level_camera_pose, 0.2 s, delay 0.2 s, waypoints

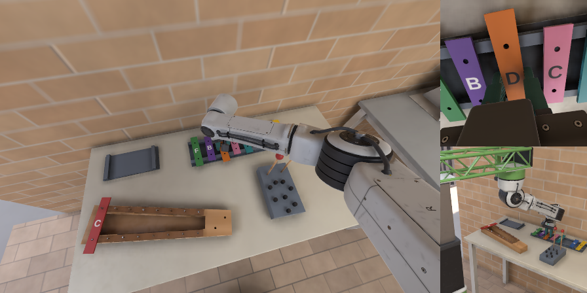R 9 615 365, 0 100 0, 96 0 27, 29. Base. Camera 1423, 0 86 51, 100 0 0
R502654341500600500596500527029 B500500500

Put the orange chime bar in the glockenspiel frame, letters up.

R502649341500600500596500526000 B500499500
